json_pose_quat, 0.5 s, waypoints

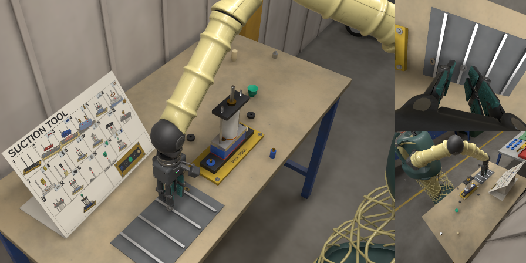R 780 40 76, 0 0 -100, 55 84 0, 32. Base. Camera 651 798 1058, 5 -72 -69, -100 -8 1
{"arm": {"position": [0.780, 0.040, 0.076], "rotation": [0.000, -0.285, -0.959, 0.002], "gripper": 0.032}, "base": [0.000, 0.000, 0.000]}

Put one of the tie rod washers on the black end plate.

{"arm": {"position": [0.785, 0.048, 0.051], "rotation": [-0.004, -0.285, -0.958, -0.002]}}
